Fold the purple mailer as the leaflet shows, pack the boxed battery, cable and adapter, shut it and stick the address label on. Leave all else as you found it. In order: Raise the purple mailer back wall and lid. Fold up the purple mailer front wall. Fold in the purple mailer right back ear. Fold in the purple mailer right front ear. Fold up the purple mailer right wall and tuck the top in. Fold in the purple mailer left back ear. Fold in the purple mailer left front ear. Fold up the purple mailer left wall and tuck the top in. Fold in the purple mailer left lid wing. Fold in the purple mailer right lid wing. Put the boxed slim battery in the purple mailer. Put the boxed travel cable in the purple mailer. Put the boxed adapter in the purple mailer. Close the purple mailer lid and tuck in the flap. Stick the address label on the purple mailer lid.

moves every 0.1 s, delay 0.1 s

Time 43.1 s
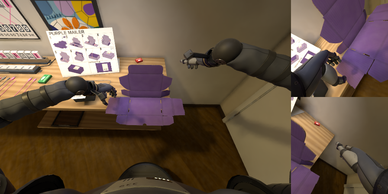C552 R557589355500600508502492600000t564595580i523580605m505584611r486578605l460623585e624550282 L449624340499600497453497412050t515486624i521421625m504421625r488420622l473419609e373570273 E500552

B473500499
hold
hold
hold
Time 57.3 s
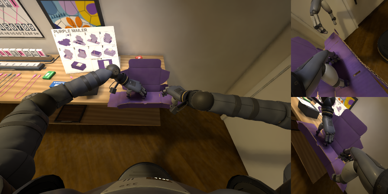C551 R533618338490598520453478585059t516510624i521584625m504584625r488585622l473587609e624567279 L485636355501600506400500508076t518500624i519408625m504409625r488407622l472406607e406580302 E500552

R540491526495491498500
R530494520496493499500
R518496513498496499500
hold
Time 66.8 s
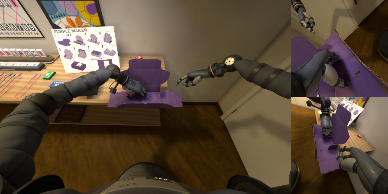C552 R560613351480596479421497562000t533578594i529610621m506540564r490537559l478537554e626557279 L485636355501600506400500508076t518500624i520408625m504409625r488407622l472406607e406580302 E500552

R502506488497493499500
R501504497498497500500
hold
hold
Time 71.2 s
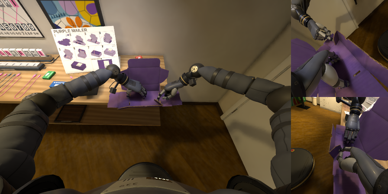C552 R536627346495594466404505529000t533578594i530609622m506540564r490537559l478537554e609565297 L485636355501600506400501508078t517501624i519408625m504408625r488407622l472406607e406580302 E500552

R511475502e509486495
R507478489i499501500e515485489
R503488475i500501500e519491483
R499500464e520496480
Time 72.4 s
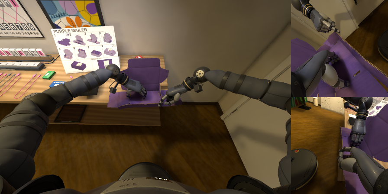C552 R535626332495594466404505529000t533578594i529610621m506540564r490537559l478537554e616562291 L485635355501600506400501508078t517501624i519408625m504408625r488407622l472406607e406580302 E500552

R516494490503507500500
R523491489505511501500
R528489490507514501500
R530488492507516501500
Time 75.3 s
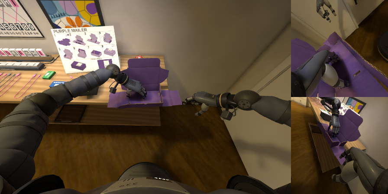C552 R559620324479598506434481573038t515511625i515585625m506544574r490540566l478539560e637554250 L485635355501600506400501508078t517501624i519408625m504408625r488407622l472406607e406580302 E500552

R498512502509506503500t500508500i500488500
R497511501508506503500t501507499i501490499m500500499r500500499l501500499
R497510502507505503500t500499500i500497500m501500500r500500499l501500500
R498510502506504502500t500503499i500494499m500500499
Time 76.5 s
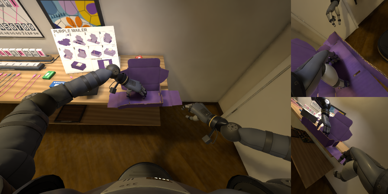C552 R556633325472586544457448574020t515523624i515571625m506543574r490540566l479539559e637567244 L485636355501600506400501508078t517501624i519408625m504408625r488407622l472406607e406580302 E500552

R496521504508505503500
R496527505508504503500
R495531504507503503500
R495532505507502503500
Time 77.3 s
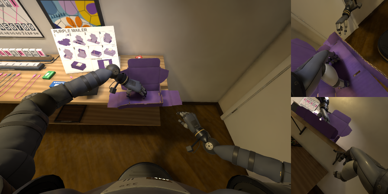C552 R552654330470571564471430565020t515522624i515571625m506543574r490540566l479539559e627593241 L485635355501600506400501508078t517501624i519408625m504408625r488407622l472406607e406580302 E500552

R498506524
R499503524
R499502520
R500501514500501500500
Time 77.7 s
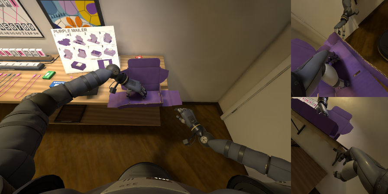C552 R552656339470570565471429564020t515522624i515571625m506543574r490540566l479539559e623598246 L485635355501600506400501508078t517501624i519408625m504408625r488407622l472406607e406580302 E500552

R500501507
hold
hold
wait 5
R500494501
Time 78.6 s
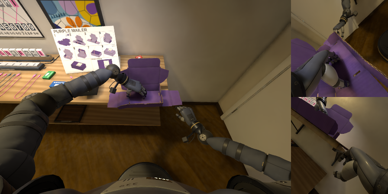C552 R552656341470570565472429564020t515522624i515571625m506543574r490540566l479539559e621599247 L485635355501600506400501508078t517501624i519408625m504408625r488407622l472406607e406580302 E500552

R500485502500499500500
R499475503498499499500
R499468503495499497500e514477502
R498467503492497495500e517469510
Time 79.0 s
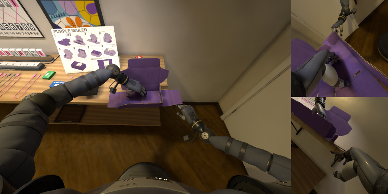C552 R551648341471572563470430565020t515522624i515571625m506543574r490540566l479539559e626593247 L485635355501600506400501508078t517501624i519408625m504408625r488407622l472406607e406580302 E500552

R499471503489496494500e517463517
R499477503486496494500
R499481504485496493500
R499485503485495492500i500501500
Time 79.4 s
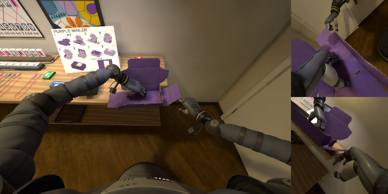C552 R551637341474582552462442572020t515522624i515571625m506543574r490540566l479539559e631581253 L485636355501600506400501508078t517501624i519408625m504408625r488407622l472406607e406580302 E500552

R500487503486495492500
R499488504486493492500
R498488505487491492500
R497488506488488492500
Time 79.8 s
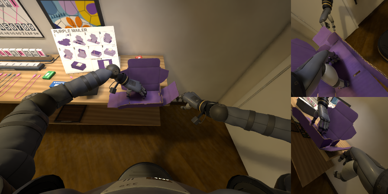C552 R551631341482594530448465578020t515522624i515571625m506543574r490540566l479539559e632564264 L485636355501600506400501508078t517501624i519408625m504408625r488407622l472406607e406580302 E500552

R497489506489487492500
R496489506490486492500
R496490506492485493500
R495491506495483495500
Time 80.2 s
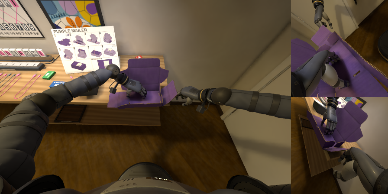C552 R551627341488598514433482572020t515522624i515571625m506543574r490540566l479539559e630553272 L485636355501600506400501508078t517501624i519408625m504408625r488407622l472406607e406580302 E500552

R495492506497482497500i499501500
R494493506498482499500
R493493506499482500500
R492493505500481502500
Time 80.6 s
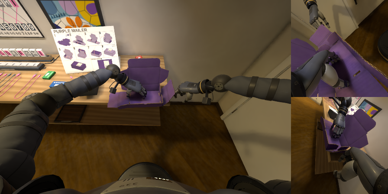C552 R549623343491599507416489553020t515522624i515571625m506543574r490540566l479539559e627547278 L485636355501600506400501508078t517501624i519408625m504408625r488407622l472406607e406580302 E500552

R491494505501481505500
R492495505501482506500
R492496506501483507500i501500500
R491496506501484509500
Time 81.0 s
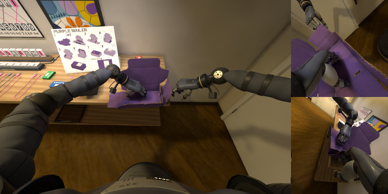C552 R545619344484599505405483528020t515522624i514572625m506543574r490540566l479539559e625553281 L485636355501600506400501508078t517501624i519408625m504408625r488407622l472406607e406580302 E500552

R490496505502486511500
R489497505502488513500
R488498505501489515500
R487498504500491516500i499500500e491525505
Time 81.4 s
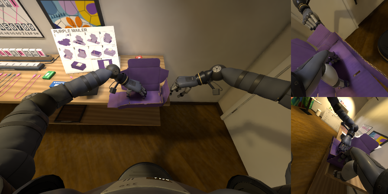C552 R540617346467594502406467506020t515522624i516571625m506543574r490540566l479539559e622560284 L485636355501600506400501508078t517501624i519408625m504408625r488407622l472406607e406580302 E500552

R485499503500493516500e490529503
R482501503500496516500e489531502
R479504502499498514500e488530501
R478507501499499512500i500502500e488528500
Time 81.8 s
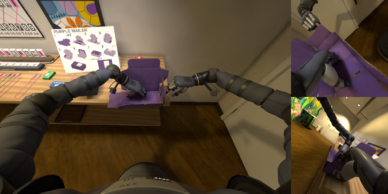C552 R532616346443582498418443496019t515522624i515570625m506543574r490540566l479539559e616575286 L485636355501600506400501508078t517501624i519408625m504408625r488407622l472406607e406580302 E500552

R480512501499500507500e488525500
R484516501e489521500
R488519501500500497500i500504501e491516500
R492519501500500493500e494508501
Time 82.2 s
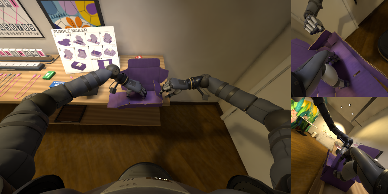C552 R525619346436577497423436496020t515522624i515570625m506543574r490540566l479539559e613583286 L485636355501600506400501508078t517501624i519408625m504408625r488407622l472406607e406580302 E500552

R494515501500500488500i500502500
R494509501500500484500
R494507502501500481500i500499500
R494507502501500480500
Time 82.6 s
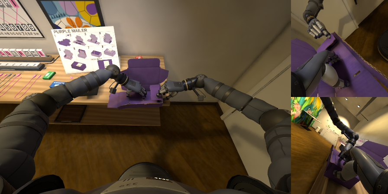C551 R523624346448586497415448496021t515522624i515574625m506543574r490540566l479539559e611582288 L485636355501600506400501508078t517501624i519408625m504408625r488407622l472406607e406580302 E500552

R494508502501500480500i500497500
R495508502501500480500
R497510502500500479500i500496500
R497514502500501479500t500503500i500497500e488478518
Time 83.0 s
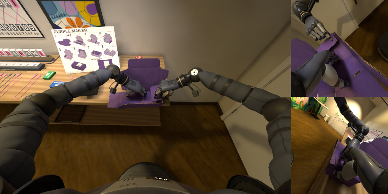C551 R521625346473596499404473495022t515522624i515574625m506543574r490540566l479539559e609574294 L485636355501600506400501508078t517501624i519408625m504408625r488407622l472406607e406580303 E500552

R497518502500501478500t500508498i501492499m500500499r500500498l500500499e485478519
R499521502500500477500m500500497r500500497l500500498
R500525501500500477500t500510498i501492500l501500497
R502529501499500476500t500513498i501492500m500500497r500500497
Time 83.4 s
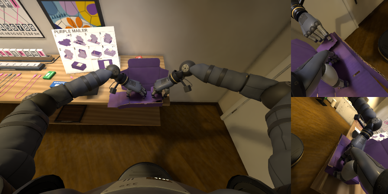C551 R519624347499600501400499495022t515520625i515572624m506543573r490540564l478539558e604564302 L485636356501600507400501508078t516501624i519408625m504408625r488407622l472406607e406580303 E500552

R504531501499500475500t501516497i501493501m500500497l501500498
R507533501499500476500t501519496i501494501m500500497r500501498l500501498
R510534501499500479500t501522496i501495503r500501498
R513534501498500483500t501526495i501496503m500501498l500501498
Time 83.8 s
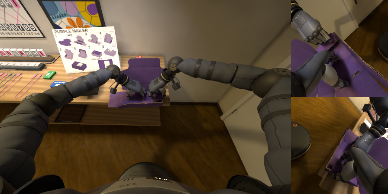C551 R518624347523597503403523496027t516512625i516565620m506543569r490540562l479540556e595557309 L485636356501600507400500508077t515500624i519407625m504408625r488407622l472406607e407581304 E500552

R516533501498500487500t501528495r500501498
Rt500531495i500497504
Rt500533495i500496504r500501500
Rt501534494i501495504
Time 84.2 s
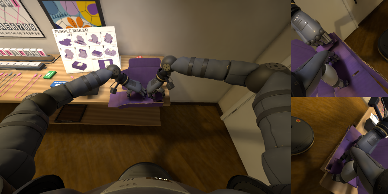C551 R517624347532595504405532496029t516509625i516562618m506544567r490541559l479541554e591556312 L486636356501600507400500508077t515499624i519407625m504408625r488407622l472406607e407580304 E500552

Rt501535493i501494503 L499516502
Rt501536493i501493503
R520532500t501537492
Rt501538492i501491502
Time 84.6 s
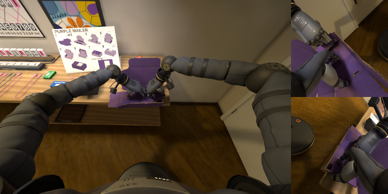C551 R517624347532595504405532496029t516509625i516562618m506544567r490542560l479541554e591556312 L486636356501600507400500508077t515500624i519407625m504408625r488407622l472406607e407580304 E500552

R521533501t501539491i501490502
Rt502540491r500500499
R522533501t502541490i502488501
R523534501t502542490m500500499
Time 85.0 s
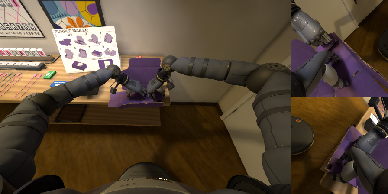C551 R517624347532595504405532496029t516510625i516562618m506544567r490542560l479541554e592556312 L486636356501600507400500508077t515500624i519407625m504408625r488407622l472406607e407580304 E500552

R523534501t502543489i502486500
R503504506499500500500 L502504505499500500500
Rt502545488i502483499r499500499l500500499
R502508505500500499500t503543487i503481495m500500499
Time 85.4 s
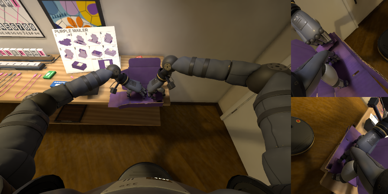C551 R517623347530595503405530496026t516513625i516563621m506544566r490542559l479541554e593556311 L486635356501600507400500508076t515499624i520407625m504408625r488407622l472406607e407580303 E500552

Li500498500
R500511501t502539486i503484494r500501499
Rt502539486 L498505501
Ri500495499m500500499
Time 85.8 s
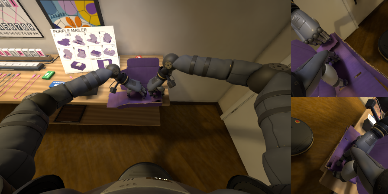C552 R517623347530595503405531496006t517524624i519545616m507544565r490542558l478541553e591555310 L485635355501600506400500508074t515498625i521410625m504408625r488407622l472406607e406580302 E500552

Rt501527491i499506505
Rt500521494i498507506m500500501
Rt500517496i498510507r500499501 L500504501
Rt499512498i497515508m500500502l500500501 L501504501
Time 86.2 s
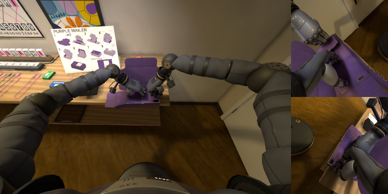C552 R517622347531595503405531496000t517532623i520541615m507544565r490543558l478541553e591555310 L485635355501600507400501508075t515499624i521409625m504408625r488407622l472406607e406580302 E500552

R501511500t499506499i496519509m500500503r500499502l501499502
Ri496520509m500499503r500499503l501499503 L501503501m500499500
L501496501t500502500i500497500m500497500r500498500l500498499
Rt499506499m500500502r500500502l500500502 L500488501t500505500i500493500m500494500r500495500l500496498
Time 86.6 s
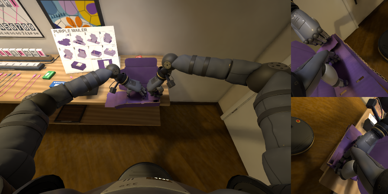C552 R517622347531595504405531496000t516532624i519541615m507544568r490541560l479540554e591555310 L485635355501600506400501508074t515498624i521410625m504408625r488407622l472406607e406580302 E500552

L499478502500498501500t500507500i500493500m500493500r500493500l500495498
Rm500500502r500500501 L498474500499495501500
L496478498498490502500i500498500
L493485497497486503500i500499500
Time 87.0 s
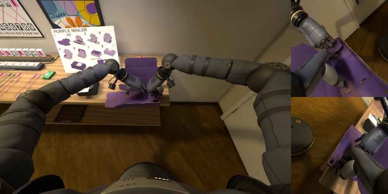C552 R517622347531595503405531496000t516532624i519541615m507544570r490541562l478540556e591555310 L485625354499600506400499503089t515505624i521401625m504401625r487401622l472401605e403575302 E500552

L493489496497484503500e487485497
L492491495497483504500e487486496
L492491495497482504500
L492492495497482504500
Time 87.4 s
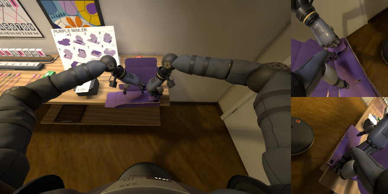C552 R517622347531595503405531496000t516532624i519541615m507543571r490541562l478540556e591555310 L481620352493600501403493478090t515505624i521401625m504401625r488400622l472401605e398570301 E500552

L492492495497482504500
L493493495497482504500
L495495496497482503500
L497498497496482503500
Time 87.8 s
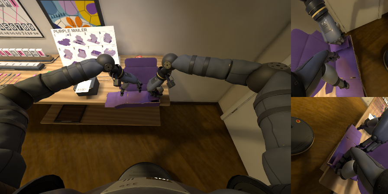C552 R517622347531595503405531496000t516532624i519541615m507543571r490541562l478540556e591555310 L479616349488599495411487456090t515505624i521400625m504401625r488400622l472401605e395567300 E500552

L499500497496482503500
R501511501 L501502497496482503500
L502503497496482503500
L502504498496482502500
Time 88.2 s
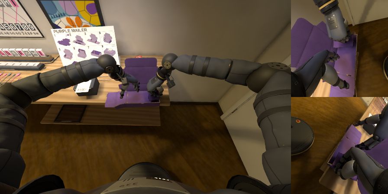C552 R517622347531595503405531496000t516532624i519541615m507543571r490541562l478540556e591555310 L478616346487598485429480432090t515505624i521400625m504401625r488400622l472401605e396566301 E500552

L502504498497482502500
L502505497496482503500e506497505
L501504497496482503500
L501504498496482503500
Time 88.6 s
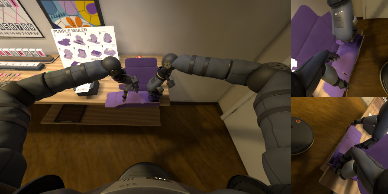C552 R517622347531595503405531496000t516532624i519541615m507543571r490541562l478540556e591555310 L479617344488597478448475418090t515505624i521400625m504401625r488400622l472401605e398566302 E500552

L501504498497482503500
L501506498497483502500
L501511498497487502500
L501517499498491502500
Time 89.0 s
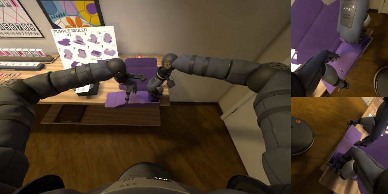C552 R517622347531595503405531496000t516532624i519541615m507543571r490541562l478540556e591555310 L479618342491595471473469409090t515505624i521400625m504401625r488400622l472401605e401566304 E500552

L500524500
L499528502499499500500
L499528502
L500524502
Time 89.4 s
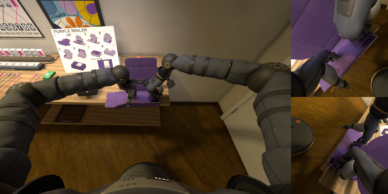C552 R517622347531595503405531496000t516532624i519541615m507543571r490541562l478540556e591555310 L480627341492594468481467408090t515505624i521401625m504401625r488400622l472401605e403570304 E500552

L500516501
L499513500e501502500
hold
Li501496500
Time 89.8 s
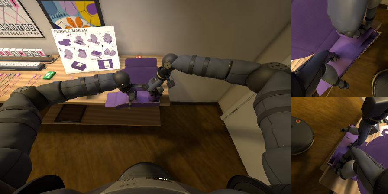C551 R517622348531595504405531496000t516532624i519542615m507543571r490541562l478540556e591555311 L480632342493595470480469407087t515505624i520404626m504402625r488400622l472401605e403573304 E500552

Li501495499m500497501
hold
R500502503 Li502493498m500497501
hold
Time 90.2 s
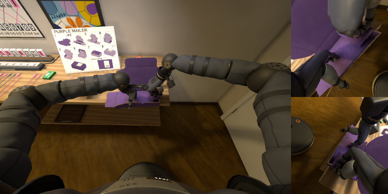C551 R517622348531595504405531496000t516532624i519542615m507543571r490541562l478540556e591555311 L480632342494596471480471406087t515505624i520404626m504402625r488400622l472401605e403572304 E500552

Rt500507498i497514507 Li502492498m500496501
Rt500506499 Li502491498m500495501
R500502503 Li502491498
Li502491498m500495501
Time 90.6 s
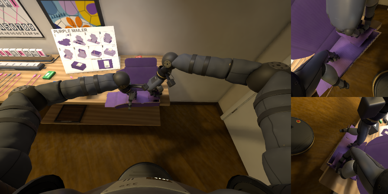C551 R517621347531595503405531496000t515536624i518546618m507544571r490541562l478540556e591555310 L480632342493596472480471406088t515505624i521403626m504402625r488400622l472401605e403572304 E500552

Ri498511506 Li502490498m500494501
Rt500505499 Li502490497
Rt501505499i499507504 Lm500494500
Rt501506499i499506503 L499512500
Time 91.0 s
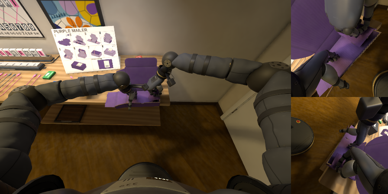C551 R517621347531595503405531496000t515537624i518549621m507544571r490541562l478540556e591554310 L480632342493596472480471406090t515505624i522399625m504402625r488400622l472401605e403572304 E500552

R501506502t501507498i499505502 Lt500497500i500501500m500500501r500503500l500503501
R502511501499500503500t500502499i498509503r500500501l500500501 Lt500489500i499513501m500511501r500511500l500510504
R503517500499500507500t500493500i498516504m500500502r500500502l500500502 L499512500494500501500t500489500i499515501m500512500r500512500l500508503
R505517500499500511500t500487500i497523505l501499503 L499512500t500490500i499515501m500511500r500511500l500508503
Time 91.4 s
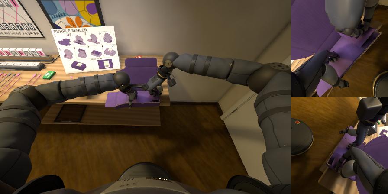C552 R516621347528596503404528496000t515536624i518547620m507544571r490541563l478540557e592555310 L480632343494596472480471406080t515499625i522401624m504407626r488407622l472407608e403572304 E500552

R507516500498500515500t500487501i497526506m500500502r500500502 L499511500493500502500t500496501i499507502m500497500r500501500l500500501
R508516500497500518500t500488501i496530507m500500502l500500501 L499511500492500503500t501480500i499515503m500498500
R508515500498500518500t500494500i496534508r500499501 L499512500492500503500t502464495i499523501m500504499
R508516501498500518500t500499500i496534507 L498513501t503459492i499526500m500509498
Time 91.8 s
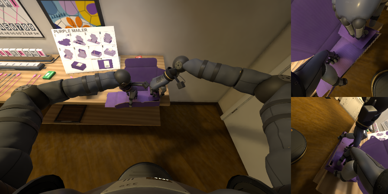C551 R517622347504600502400504495014t515522625i517558621m507543574r490541565l479539559e600562305 L481632344494595469481468407067t514489625i521405625m504411626r488411622l472410609e404572305 E500552

R507513502498499518500i498522502 L498513500492500503500t503468491i499530498m500515498r500501500l500501500
R505505503498500519500i499508500 L498511503493500502500t503473490i500521496m500515498r500510500l500508500
R504502502498500519500i500498500 L499509504494500502500t501482494i500510497m500513499r500518501l500516500
R504503502499500518500i501486500e507521485 L499509504494500501500t499493498i501500500m500506500r500520501l500516499
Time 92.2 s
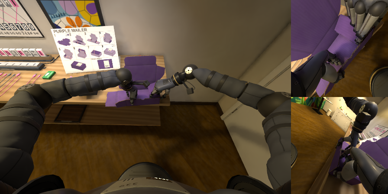C552 R518625347473596499404473495029t515522624i513589626m507543574r490540566l478539559e607575295 L481633344491593463481462409016t517465621i520438622m504430623r487419621l473420610e407572306 E500552

R503504501499499518500t500504499i502495500e504519487 L499507505495500500500t498503501i500494502m500500501
R503503500499499514500t500509498i502501500m500500499r500500499l501500499 L499504504497500500500t499504502i500495502m500500501r500507500l500507500
R502502500499500510500t501513498i502502500m500500498 Lt499503502m500499502r500505500
R500502500499500506500t501510499m500500497r500501498l501500498 L500503501498500500500t499503502i500495502
